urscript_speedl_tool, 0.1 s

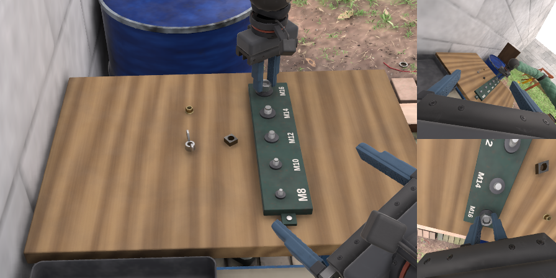R 102 684 914, 0 100 0, -85 0 -53, 23. L 116 440 396, -48 23 85, 75 -40 53, 110. Camera 1575, -1 68 74, 100 1 0

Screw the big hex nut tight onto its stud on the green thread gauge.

speedl(in_tool([0.001, 0.000, 0.000, 0.04, -0.07, 1.45]), a=5) # right
rq_move(255) # right
speedl(in_tool([0.000, 0.000, 0.000, 0.00, 0.00, 0.00]), a=5) # left
rq_move(0) # left
